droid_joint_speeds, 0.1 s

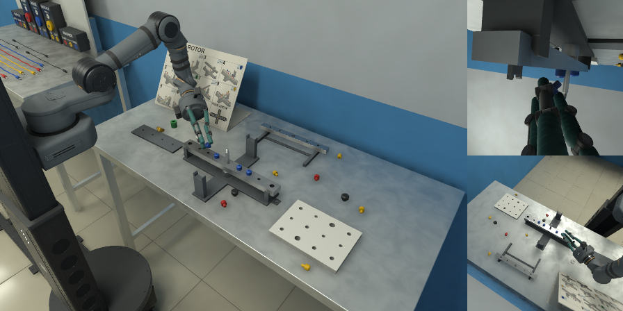R joints 12 -4 64 109 -90 88 -83, 400 -313 98, -50 -81 -32, 67 -12 -73, 21. Torso joints 797. Base. Camera -277 -1012 777, 61 51 -61, 64 -77 -1

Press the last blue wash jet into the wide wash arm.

[-0.05, -0.04, 0.35, 0.00, -0.23, 0.32, -1.30, 0.93, 0.000, 0.000, 0.000, 0.00]
